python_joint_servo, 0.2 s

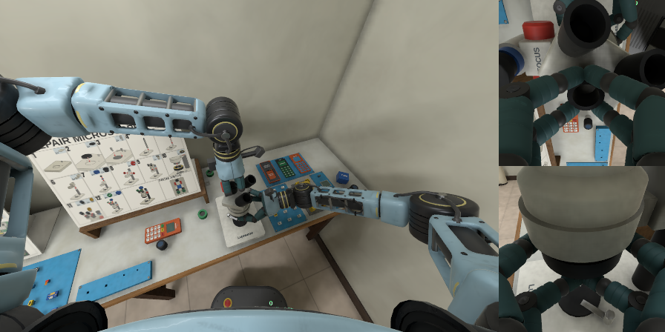R joints 59 40 -102 89 -9 37 146, 394 26 905, -10 96 -25, 99 11 3, 62, tips 19 -39 130, 19 39 130, -19 6 124, -19 -5 123. L joints 112 27 -108 111 -75 76 -82, 398 50 1054, 1 1 -100, -95 -31 -1, 0, tips 20 8 127, 19 -5 126, -19 -9 128, -19 17 130. Torso joints 764. Base. Head 0 50. Camera 130 0 1460, 64 0 -77, 0 -100 0
right.servo_j([1.031, 0.697, -1.788, 1.550, -0.164, 0.654, 2.543])
right.gripper.move(0.062)
right.move_thumb(0.019, -0.039, 0.130)
right.move_index(0.019, 0.039, 0.130)
right.move_middle(-0.019, 0.006, 0.124)
right.move_ring(-0.019, -0.005, 0.123)
left.servo_j([1.960, 0.464, -1.890, 1.940, -1.305, 1.334, -1.435])
left.gripper.move(0.000)
left.move_thumb(0.020, 0.008, 0.127)
left.move_index(0.019, -0.005, 0.126)
left.move_middle(-0.019, -0.009, 0.128)
left.move_ring(-0.019, 0.017, 0.130)
torso.move(0.764)
base.move(0.000, 0.000, 0.000)
head.move(-0.001, 0.872)

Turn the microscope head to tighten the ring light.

right.servo_j([1.028, 0.694, -1.787, 1.548, -0.165, 0.654, 2.538])
right.gripper.move(0.048)
right.move_thumb(0.019, -0.001, 0.120)
right.move_index(0.018, -0.013, 0.106)
right.move_middle(-0.019, -0.012, 0.112)
right.move_ring(-0.019, 0.013, 0.112)
left.servo_j([1.930, 0.452, -1.862, 1.915, -1.327, 1.350, -1.768])
left.move_thumb(0.019, 0.001, 0.123)
left.move_index(0.019, 0.008, 0.119)
left.move_middle(-0.019, 0.010, 0.117)
left.move_ring(-0.019, -0.009, 0.117)
torso.move(0.765)
head.move(-0.003, 0.871)
